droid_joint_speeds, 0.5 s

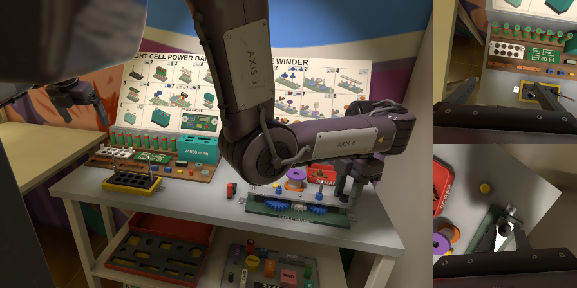R joints 6 8 56 80 -70 -91 -110, 343 -508 63, 0 0 -100, -83 -55 0, 32. L joints -20 1 -1 127 0 -87 1, 409 218 184, 34 0 -94, 0 -100 0, 110. Torso joints 881. Base. Camera -238 -291 457, 89 16 -43, 19 -98 1

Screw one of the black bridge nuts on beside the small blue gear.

[0.01, 0.00, 0.01, -0.01, -0.01, -0.01, -0.37, 0.71, 0.00, 0.00, 0.00, 0.00, 0.00, 0.00, 0.00, 0.00, 0.001, 0.000, 0.000, 0.000]
